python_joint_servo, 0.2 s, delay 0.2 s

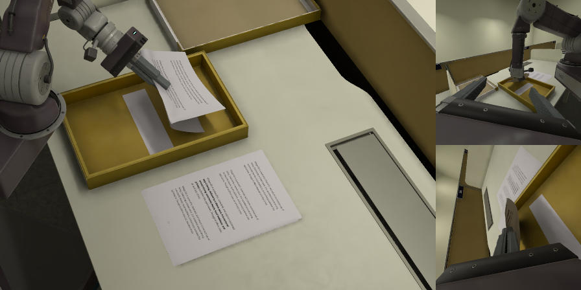R joints -11 54 119 -69 61 58, 342 -351 120, -10 -85 -52, -38 51 -77, 2. L joints 26 39 116 67 88 4, 395 81 296, 9 -98 -20, -95 -2 -31, 110. Torso joints 646. Camera -704 -888 1379, 58 22 -79, 37 -93 1
right.servo_j([-0.187, 0.951, 2.085, -1.210, 1.062, 1.008])
right.gripper.move(0.002)
left.servo_j([0.445, 0.683, 2.024, 1.169, 1.530, 0.078])
left.gripper.move(0.110)
torso.move(0.646)

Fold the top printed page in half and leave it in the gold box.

right.servo_j([-0.264, 1.129, 2.054, -1.220, 1.006, 1.171])
right.gripper.move(0.000)
